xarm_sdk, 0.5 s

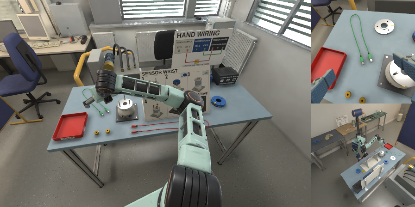R 601 154 169, 61 18 -77, 28 -96 -1, 138. Base. Camera -5 102 669, 65 -28 -70, -40 -92 0
arm.set_servo_cartesian([600.6, 153.8, 168.7, -179.6, -39.6, 16.0])
arm.set_gripper_position(850)
base.move(0.0, 0.0, 0.0)

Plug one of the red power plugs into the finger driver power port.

arm.set_servo_cartesian([531.2, 119.4, 160.7, -179.4, -40.9, 31.5])
arm.set_gripper_position(486)
